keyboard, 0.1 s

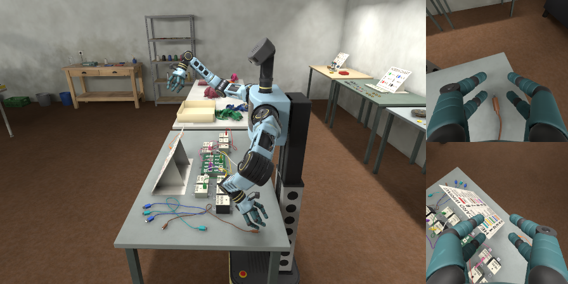R -258 385 1611, -42 83 -38, -68 0 73, 40, tips 19 -28 131, 19 28 131, -19 28 131, -19 -28 131. L 196 811 888, 65 71 -27, -38 0 -92, 33, tips 19 25 131, 19 -25 131, -19 -25 131, -19 25 131. Base. Camera 888, -1 43 90, 100 2 0

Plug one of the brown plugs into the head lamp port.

R> x1 L> a14 r5 w2 e3
